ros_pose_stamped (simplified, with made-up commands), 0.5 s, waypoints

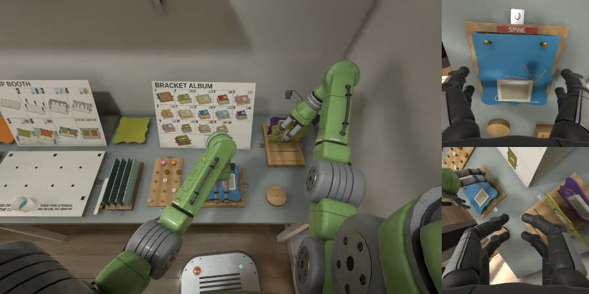R 524 -276 208, -4 39 -92, 70 -65 -30, 20, tips 19 -18 146, 18 18 146, -18 18 146, -18 -18 147. L 426 -37 51, 0 0 -100, 100 -7 0, 126, tips 18 83 141, 18 -83 141, -18 -83 141, -18 83 141. Base. Head -5 57. Camera 104 -8 799, 54 -5 -84, -9 -100 0
right_pose: {position: {x: 0.5243, y: -0.2761, z: 0.2077}, orientation: {x: -0.907, y: -0.372, z: -0.057, w: 0.191}}
right_gripper: {position: 0.0200}
right_thumb: {thumb_x: 0.0185, thumb_y: -0.0176, thumb_z: 0.1464}
right_index: {index_x: 0.0184, index_y: 0.0184, index_z: 0.1464}
right_middle: {middle_x: -0.0184, middle_y: 0.0180, middle_z: 0.1465}
right_ring: {ring_x: -0.0184, ring_y: -0.0185, ring_z: 0.1467}
left_pose: {position: {x: 0.4260, y: -0.0372, z: 0.0513}, orientation: {x: 0.731, y: 0.682, z: -0.002, w: 0.002}}
left_gripper: {position: 0.1261}
left_thumb: {thumb_x: 0.0184, thumb_y: 0.0831, thumb_z: 0.1409}
left_index: {index_x: 0.0184, index_y: -0.0835, index_z: 0.1408}
left_middle: {middle_x: -0.0184, middle_y: -0.0829, middle_z: 0.1410}
left_ring: {ring_x: -0.0184, ring_y: 0.0827, ring_z: 0.1413}
base: {forward: 0.0000, left: 0.0000, turn_left: 0.000}
head: {pan: -0.088, tilt: 0.994}

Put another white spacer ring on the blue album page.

right_pose: {position: {x: 0.5851, y: -0.3174, z: 0.2055}, orientation: {x: -0.819, y: -0.569, z: -0.024, w: 0.072}}
right_thumb: {thumb_x: 0.0185, thumb_y: -0.0177, thumb_z: 0.1464}
right_index: {index_x: 0.0184, index_y: 0.0184, index_z: 0.1463}
right_middle: {middle_x: -0.0184, middle_y: 0.0188, middle_z: 0.1469}
right_ring: {ring_x: -0.0184, ring_y: -0.0192, ring_z: 0.1472}
left_pose: {position: {x: 0.4201, y: 0.0308, z: 0.0887}, orientation: {x: 0.659, y: 0.744, z: 0.063, w: -0.091}}
left_thumb: {thumb_x: 0.0184, thumb_y: 0.0698, thumb_z: 0.1466}
left_index: {index_x: 0.0184, index_y: -0.0715, index_z: 0.1469}
left_middle: {middle_x: -0.0184, middle_y: -0.0715, middle_z: 0.1469}
left_ring: {ring_x: -0.0184, ring_y: 0.0711, ring_z: 0.1472}
base: {forward: -0.0001, left: 0.0000, turn_left: 0.000}
